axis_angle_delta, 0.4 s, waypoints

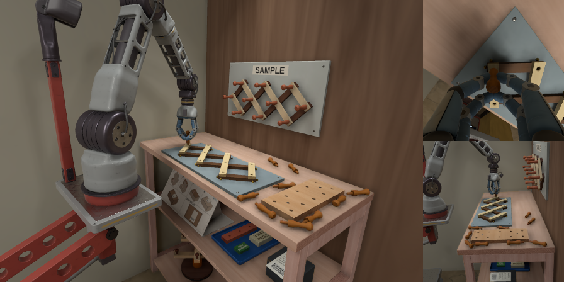R 717 143 74, -7 -5 -100, 59 -81 0, 7, tips 18 -11 146, 18 12 146, -18 5 144, -18 -6 144. Base. Camera 18 -700 371, 69 67 -28, 70 -71 2

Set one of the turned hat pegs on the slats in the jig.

position: 0.0 0.0 -0.4; gripper: 0.5; thumb: 0.0 -0.1 0.0; index: 0.0 0.1 0.0; middle: 0.0 0.1 0.0; ring: 0.0 -0.1 0.0
base: 0.0 0.0 0.0
